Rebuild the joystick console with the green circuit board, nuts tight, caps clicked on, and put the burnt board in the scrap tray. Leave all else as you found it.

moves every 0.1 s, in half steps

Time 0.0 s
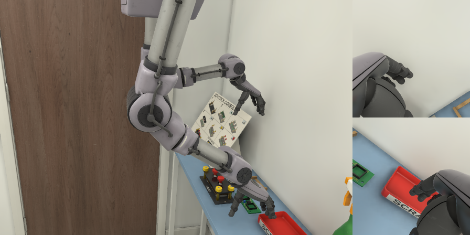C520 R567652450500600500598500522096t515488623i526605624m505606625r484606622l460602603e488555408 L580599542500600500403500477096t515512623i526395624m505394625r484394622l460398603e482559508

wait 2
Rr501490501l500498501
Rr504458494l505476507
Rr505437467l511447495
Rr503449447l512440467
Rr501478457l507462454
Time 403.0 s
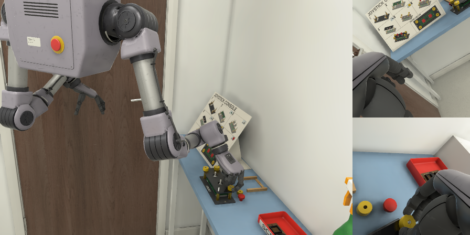C520 R562659499500600501574500433017t515531624i522562626m505563625r488543555l472540551e496597450 L407621577500600500406500465096t515512623i526395624m505394625r484394622l460398603e365601499

Rt503516495i499490497m500492497
Rt501507498i500495499m500496499
R498500501498498501500t500499500i500500499m500500499
Ri500501500m500501500
R499500503500496500500t500499500
R498500501500464500500t500499500m500501500
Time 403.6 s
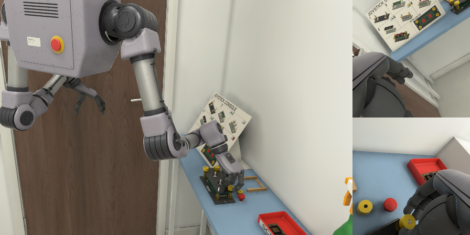C520 R562659499500600500575500434021t515529624i522565626m505565625r488543555l472540551e496597450 L407621578500600500406500465096t515512623i526395624m505394625r484394622l460398603e365601499

R498500501500418500500t500498500i500501500m500501500
R499500498500390500500t500495500i500505499m500504499r500499502l500499501
R497500499502386499500i501506499m500505499r500499505l500499504
R497498499503384501500m500503500r500499506l501498505
R499498498503384501500i500501500r500499505l501498506
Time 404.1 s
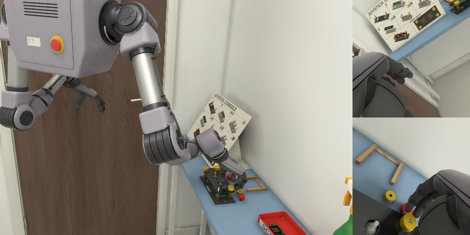C520 R562660499500600499598500522031t515524624i523570625m505570625r488542560l473539554e499585426 L407621578500600500406500465096t515512623i526395624m505394625r484394622l460398603e365601499

R501498497503392501500r500499505l500499504
R499498498503404501500r500499504l500500503
R500498500503414501500r500499503
R502498499501426502500
R504500498501438502500
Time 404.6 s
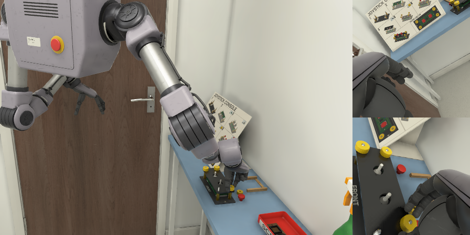C520 R561659499500600499546500589030t515524624i523570625m505569625r489540565l473538559e515568418 L407621578500600500406500465096t515512623i526395624m505394625r484394622l460398603e365601499

R504500498501440502500
R501500497498442501500
R502498499498442501500
R502498499499442503500
R500498500499432503500
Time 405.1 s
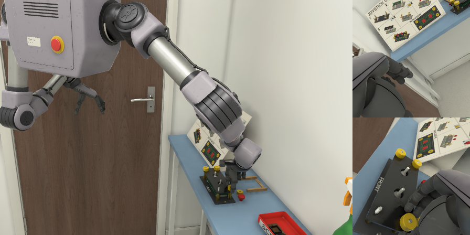C520 R562660498501600499492501600030t515524624i523570625m505569625r489540566l473538559e530559423 L407621578500600500406500465096t515512623i526395624m505394625r484394622l460398603e365601499

R501498502501420502500
R501498502501410502500
R500498500499400503500
R500498500497400504500
R501498502497440504500
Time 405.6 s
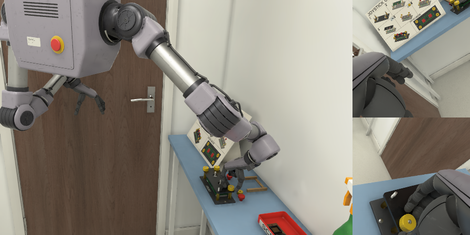C520 R562659498501600501419500559030t515524624i523570625m505569625r489540566l473538559e532570440 L407621578500600500406500465096t515512623i526395624m505394625r484394622l460398603e366601499

R500498500498480501500
hold
R499500498498500501500
hold
hold
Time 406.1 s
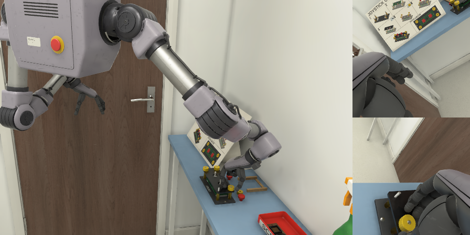C520 R562659498500600500414500552030t515524624i523570625m505569625r489540566l473538559e532572442 L407621578500600500406500465096t515512623i526395624m505394625r484394622l460398603e365601499

Rt500501500i500498500m500498500
Rt500504500i500496500m500495500
R500502500498502501500i500495500
Ri500495500m500495500
R500500500500504500500t500503500i500495500m500495500
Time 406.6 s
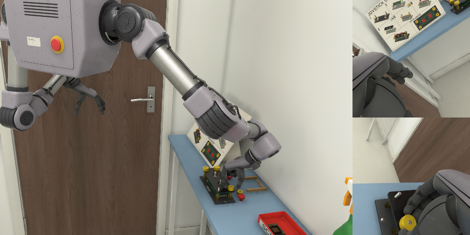C520 R562659498500600500415500553021t515528624i522564625m505564625r489540566l473538559e532572443 L407621578500600500406500465096t515512623i526395624m505394625r484394622l460398603e365601499

Ri500495500m500501500
R502500499500510500500t500499501i500499500m500499500
R502500499500538500500t501506499i500497499m500495498
R500500500499566498500t501512497i500494498m500492498r500500497l500500497
R500500500499580498500t501511497m500494498
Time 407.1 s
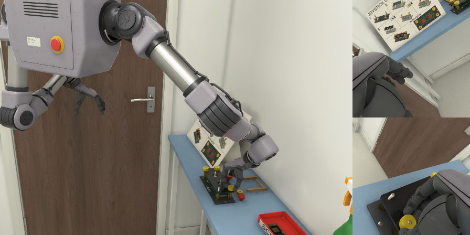C520 R562659498500600499438501579018t514530624i522562625m505563625r489540564l473538558e532567436 L407621578500600500406500465096t515512623i526395624m505394625r484394622l460398603e365601499

R500500500502582499500t502511497i499493498m500493498r500500497
R501500497502582499500t502513496i499492497m500492497r500500497l500500498
R501500497500576500500t502516495i499491497m500491496l500500498
R499500498502570499500i499490497r500500497l500500498
R499500498502562499500r500501497l500501498
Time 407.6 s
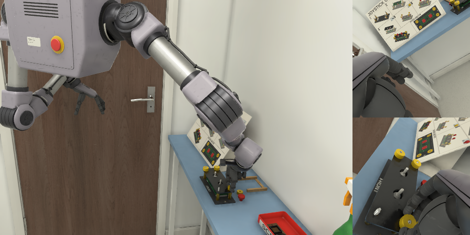C520 R562660498499600499504501600017t515531624i522563625m505563625r489540560l473538554e529559423 L407621578500600500406500465096t515512623i526395624m505394625r484394622l460398603e365601499

R500500500502560499500l500501498
R500500500501560497500m500490496r500501498l500501498
R498498501499564498500
R498500501499568498500r500501498l500501498
R500500500501580497500
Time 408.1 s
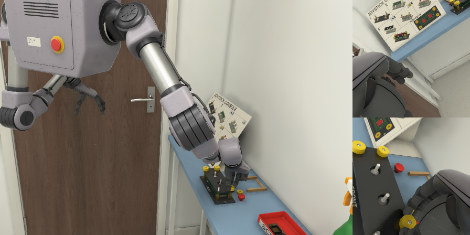C520 R562659499499600499561501579017t514531624i522562625m505563625r488542556l472540551e514570418 L407621578500600500406500465096t515512623i526395624m505394625r484394622l460398603e365601499

R498500501501594497500
R501500502499604498500
R501500502499608498500
R501500502499612498500
R501500502499608498500
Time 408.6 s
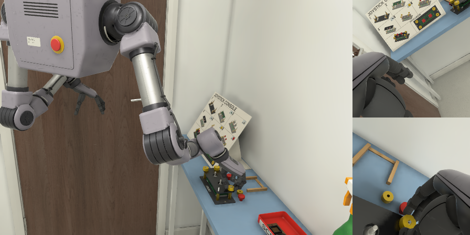C520 R562660499499600501600501493017t514530624i522562625m505562625r488542556l472540551e497588430 L407621578500600500406500465096t515512623i526395624m505394625r484394622l460398603e366601499

R501500502499610498500
R501500502498610501500
R499498503498580501500
R499498503497538499500
hold
